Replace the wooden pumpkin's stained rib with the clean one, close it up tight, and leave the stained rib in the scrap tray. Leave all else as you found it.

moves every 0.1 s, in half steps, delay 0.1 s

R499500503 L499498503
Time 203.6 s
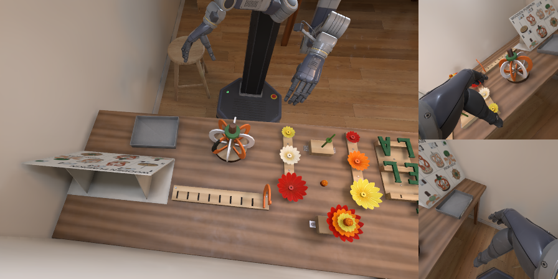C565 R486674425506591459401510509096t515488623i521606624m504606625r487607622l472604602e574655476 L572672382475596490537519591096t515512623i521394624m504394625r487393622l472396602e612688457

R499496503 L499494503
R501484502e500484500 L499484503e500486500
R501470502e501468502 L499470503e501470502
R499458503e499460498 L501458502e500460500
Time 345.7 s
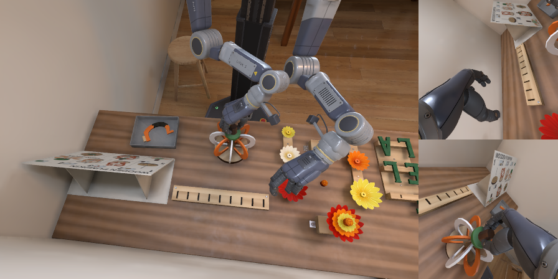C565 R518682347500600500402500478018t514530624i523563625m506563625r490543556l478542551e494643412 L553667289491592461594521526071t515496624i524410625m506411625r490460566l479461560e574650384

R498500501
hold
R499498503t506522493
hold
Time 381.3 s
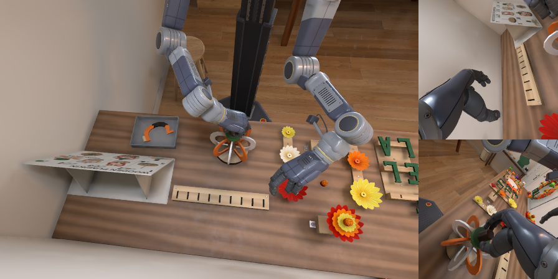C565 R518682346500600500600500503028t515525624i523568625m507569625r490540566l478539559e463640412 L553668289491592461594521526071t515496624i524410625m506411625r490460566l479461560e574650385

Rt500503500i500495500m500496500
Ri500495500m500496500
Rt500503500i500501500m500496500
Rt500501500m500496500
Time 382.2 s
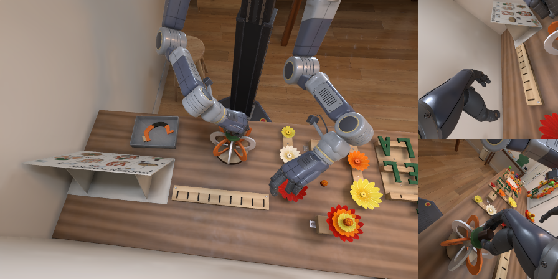C565 R518683346500600500600500495019t514529624i524563625m506563625r490540564l479539557e463642414 L553668289491592461594521526071t515496624i524410625m506411625r490460566l479461560e574650385

R495510508499580503500t502514496i499491498m500494498r500500497
R495510508501596502500t503515495i499490497m500493497l500500498
R497510507500602500500t504517495i498489497m500491497r500500497l500500498
R497510507500604500500t504517494i498488496m499490496l500500498
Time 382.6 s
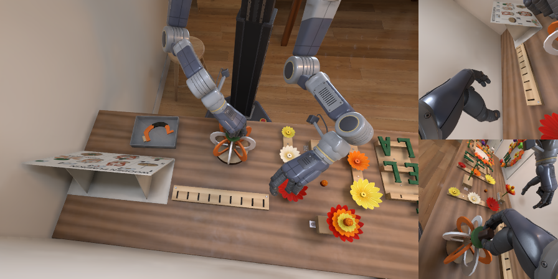C565 R518683346500600499575500433018t514530623i524563625m507563625r490540560l479540554e467652430 L553667289491592461594521526071t515496624i524410625m506411625r490460566l479461560e574649385

R500508507503604501500r500501497l500501498
R500508507503604501500l500501498
R500510507501604502500e527502497
R500508507501604502500t504517495r500501499l500501499
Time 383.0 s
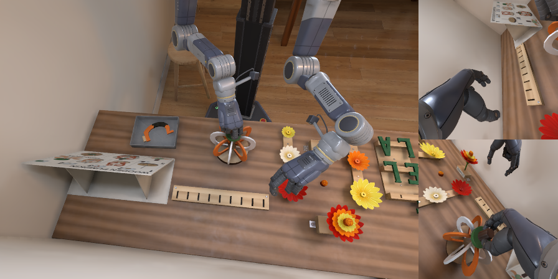C565 R518683346500600500506500400017t514530623i525563625m506562624r490541558l478541552e474655435 L553667289491592461594521526071t515496624i524410625m506411625r490460566l479461560e574649385

R502508506501604502500
R502508506501604502500
R500508504503604501500t504518495m500492497r499501499
R500508504503604501500
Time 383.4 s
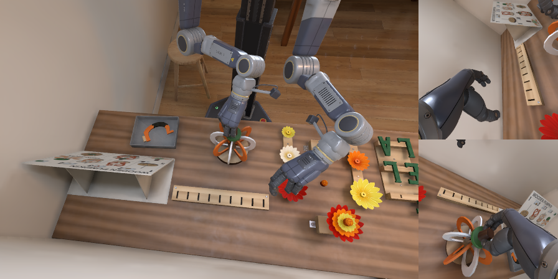C565 R518683346501600499434500425017t514530623i525562625m505562624r490542557l478541551e483651423 L553667289491592461594521526071t515496624i524410625m506411625r490460566l479461560e574649385

R499508503501600502500
R499508503501590502500
R498508504503554501500
R498508504502518499500
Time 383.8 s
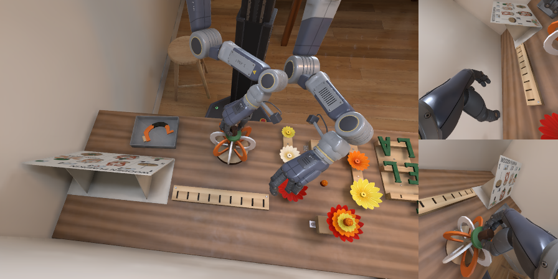C565 R518683346500600499403499475017t514529624i525562625m506562624r490542556l478541551e494644413 L553667290491592461594521526071t515496624i524410625m506411625r490460566l479461560e574649385

hold
Rt505519494i497489497r500501499
R499500503500500500500
hold
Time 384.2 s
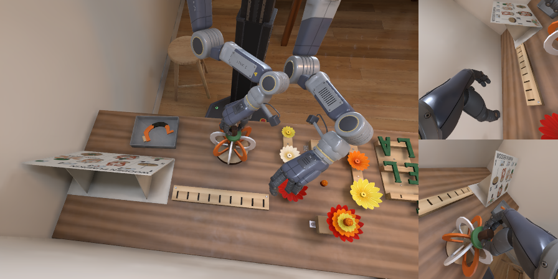C565 R518683346500600499402500478018t515529624i524562625m506561624r490543556l478541551e495643412 L553667289491592461594521526071t515496624i524410625m506411625r490460566l479461560e574649385

R498500501
hold
R499498503
hold
hold
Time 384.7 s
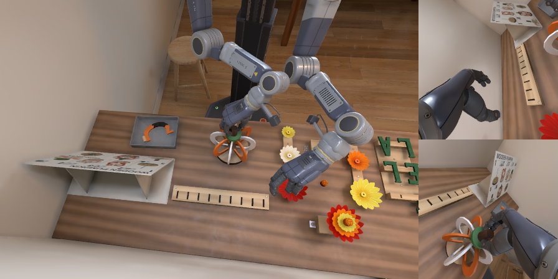C565 R518683346500600499403500478018t515529624i523562626m505561624r490543556l478541551e495643412 L553667289491592461594521526071t515496624i524410625m506411625r490460566l479461560e574649385

hold
R499500503m500494497
R498504501t502509498i499495499m500497499
R498508501501498502500t500499500i500501500m500501500
R498506501503494501500t500498500i500502500m500502500
R499502503502488499500t500497500i500503500m500503500
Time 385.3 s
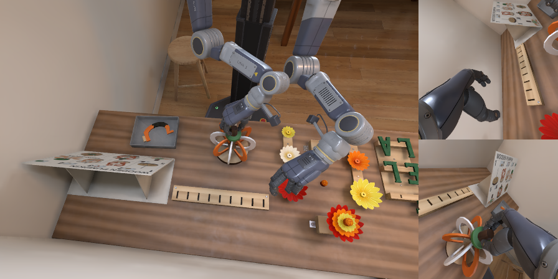C565 R518683346499600500403499477020t514528624i524564626m505562624r490543556l478541551e495643412 L553667290491592461594521526071t515496624i524410625m506411625r490460566l479461560e574649385

R499496503500466500500t500497500i500503500m500504500
R500494504500444500500t501494500i500508499m500508500r500499502l500499502
R500494507499422498500t501496501i500506500r500499504l500499503
R500498507499406498500m501504501r501497505l501497504
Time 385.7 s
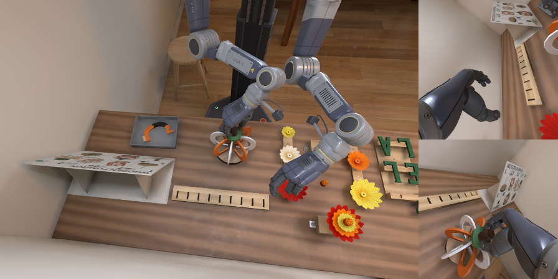C565 R518683346499600500411500454028t515524624i524568626m505567624r490543556l478541551e491646416 L553668289491592461594521526071t515496624i524410625m506411625r490460566l479461560e574649385

R499498506500402500500r500499506l501499505
R498498504500400500500m501501501r500500504
R497500502500400500500r500500504l500501503
R497500502500400500500r500500502l500500502
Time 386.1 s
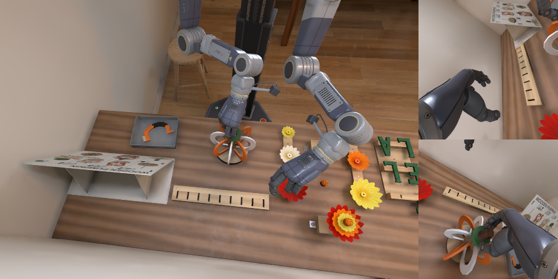C565 R518682347500600501466501406035t515522625i524572626m506571625r490541563l479539557e479654430 L553667289491592461594521526071t515496624i524410625m506411625r490460566l479461560e574649385

R497500502499400498500r500500502e466504522
R497498502499398498500r500500501
R496498500500398500500
R497500499500400500500
